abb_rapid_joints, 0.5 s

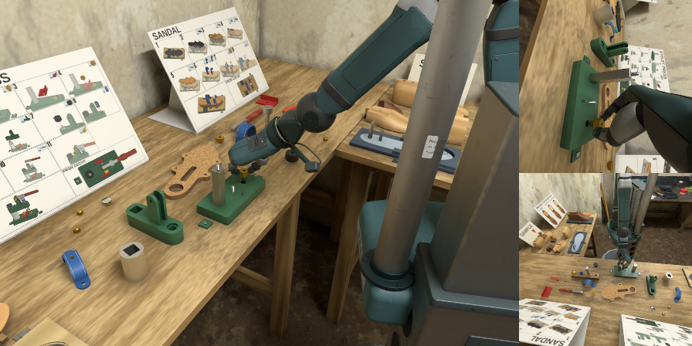R joints -75 7 136 -11 -48, 197 458 59, 52 21 -83, -37 93 0, 7, tips 15 31 124, 15 61 125, 7 45 63. Torso joints 484. Base. Camera -553 331 554, 83 10 -55, 14 -99 3
MoveAbsJ [-75.2,7.3,135.5,-11.5,-48.4], vmax, fine, tool0;
g_MoveTo 7.3;
Set_thumb [15.3,30.9,123.9];
Set_index [15.4,61.3,125.0];
Set_middle [6.7,45.1,62.5];
Set_torso [484.4];
Set_base [0.0,0.0,0.0];

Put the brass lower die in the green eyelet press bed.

MoveAbsJ [-75.0,9.5,135.4,-13.5,-48.5], vmax, fine, tool0;
g_MoveTo 0.0;
Set_thumb [17.1,49.6,117.5];
Set_index [18.2,43.5,118.2];
Set_middle [6.7,45.1,62.4];
Set_base [0.1,0.0,0.0];
